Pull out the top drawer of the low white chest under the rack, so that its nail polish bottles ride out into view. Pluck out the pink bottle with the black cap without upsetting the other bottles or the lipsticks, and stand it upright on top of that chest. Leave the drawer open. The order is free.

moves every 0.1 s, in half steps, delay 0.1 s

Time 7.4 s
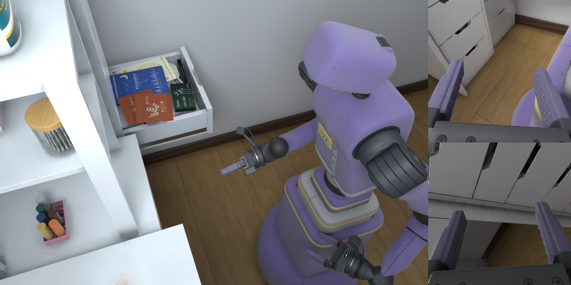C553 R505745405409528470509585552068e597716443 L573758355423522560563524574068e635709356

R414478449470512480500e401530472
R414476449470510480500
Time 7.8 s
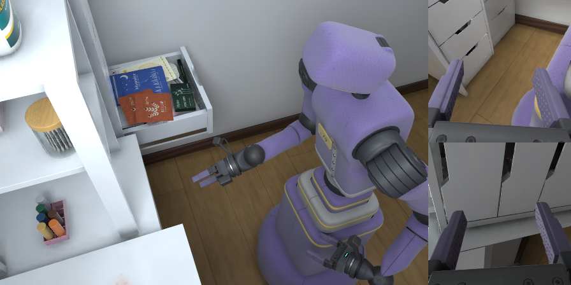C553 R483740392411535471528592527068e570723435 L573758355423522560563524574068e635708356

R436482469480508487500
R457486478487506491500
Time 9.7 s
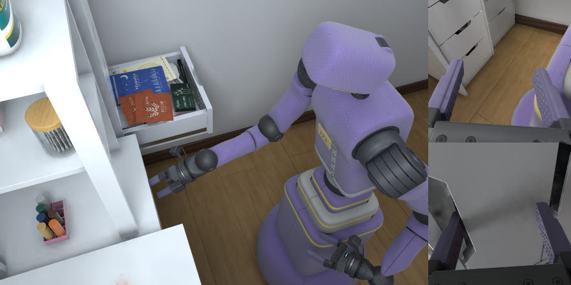C553 R454740387414542470539591514068e545717429 L573758355423522560563524574068e635708356

R491512496506500480500
R496508499506500484500
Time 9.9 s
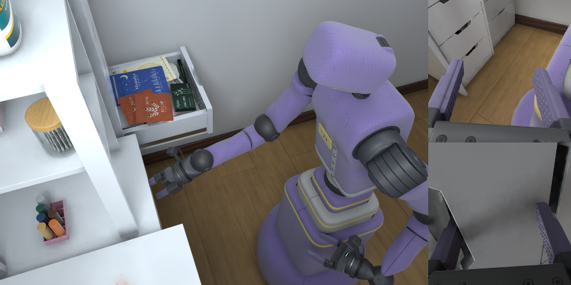C553 R453741386417549472546587516068e542715428 L573758355423522560563524574068e635708356

hold
hold
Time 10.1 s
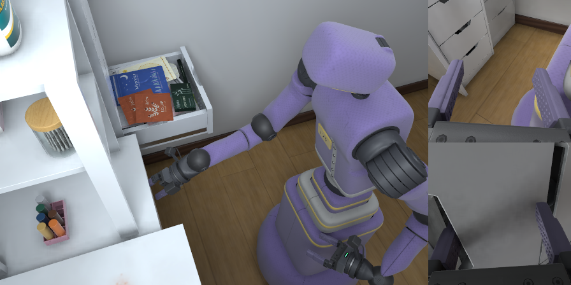C553 R452742386420553473550585517068e539714427 L573758355423522560563524574068e635708356

R519500508499498497500
R539498514498496492500
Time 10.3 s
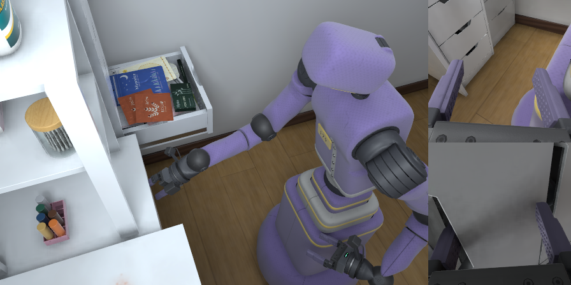C553 R453742386420553473550585517068e539714427 L573758355423522560563524574068e635708356

R559498520498494489500
R566500523498492489500e540520537
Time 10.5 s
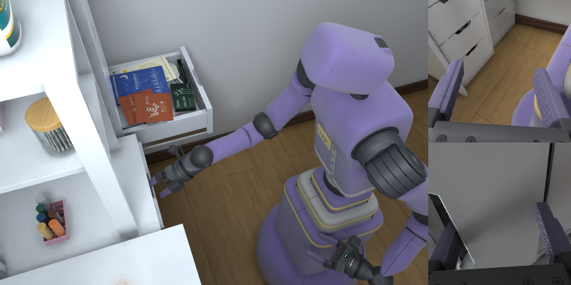C553 R457741388422556471553583518068e541715430 L572758355423522560563524574068e635708356

R573502525498490489500
R576504527495488489500
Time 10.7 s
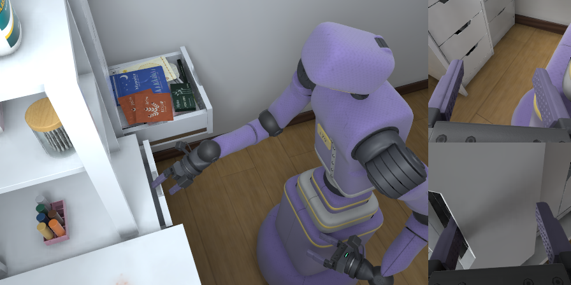C553 R464740390426559468556581519068e546717434 L573758355423522560563524574068e635708357

R579504529491488492500
R584506530490486493500
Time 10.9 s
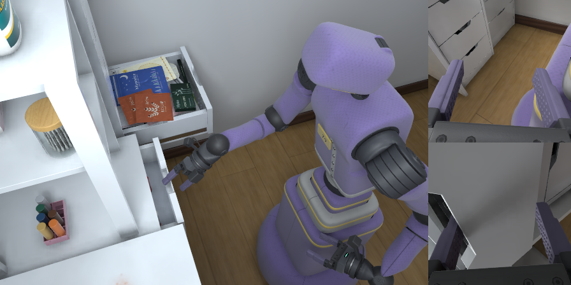C553 R472740393429560463557580520068e551719440 L573758355423522560563524574068e635708357

R585506531489484495500
R585508531490482493500
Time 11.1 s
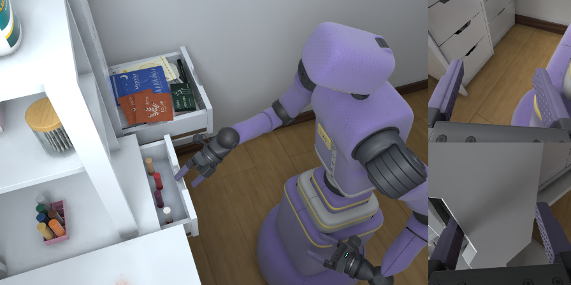C553 R481740396432559457557580520068e557719448 L573758355423522560564524574068e635708356

R585508531488482492500e556478567
R587510532488484492500
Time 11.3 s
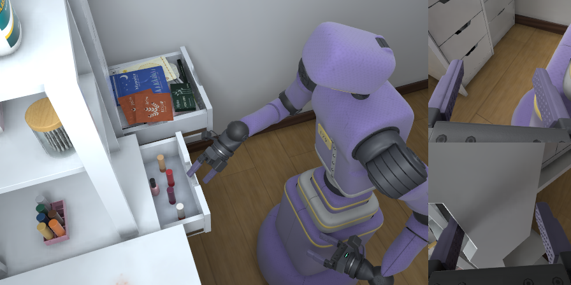C553 R492740400438558448557580520068e566716459 L573758355423522560563524574068e635708356

R587510532490484493500
R587510532490484493500
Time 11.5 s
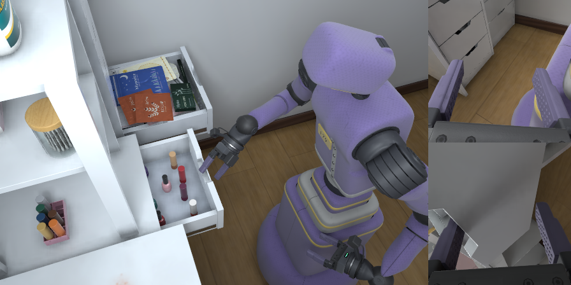C553 R499740402440556443557580519068e570714463 L573758355423521560563524574068e635708356

R581510530491484492500
R571510526491486492500
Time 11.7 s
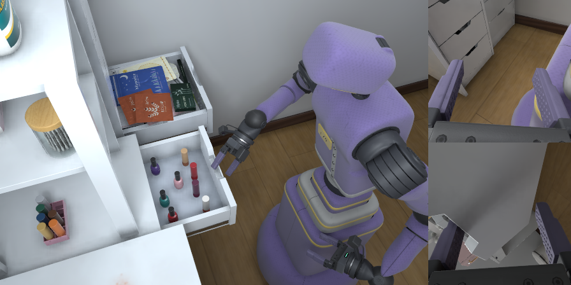C553 R508740405445554437556580519068e575709471 L573758355423521560564524574068e635708356

R556510521493490493500
R540510515497494493500
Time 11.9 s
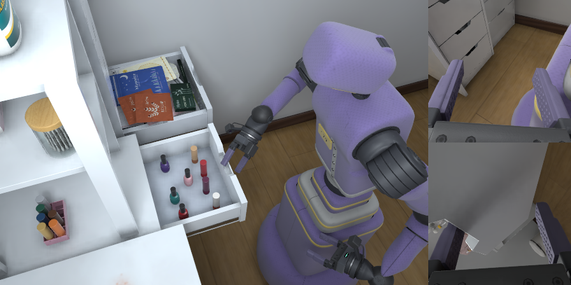C553 R515740407449553432557580519068e577702477 L573758355423521560563524574068e635708356

R522510510499496494500
R511510505501498496500
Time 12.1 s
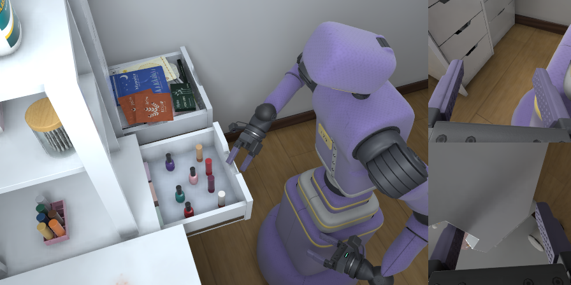C553 R518740408450552431557580519068e578698480 L573758355423522560563524574068e635709356

hold
hold
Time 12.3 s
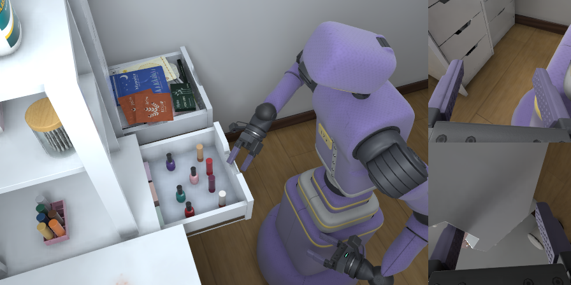C553 R518740408451552430557580519068e577698481 L573758355423522560563524574068e635709356

R506488509509494497500
R502464511516488498497
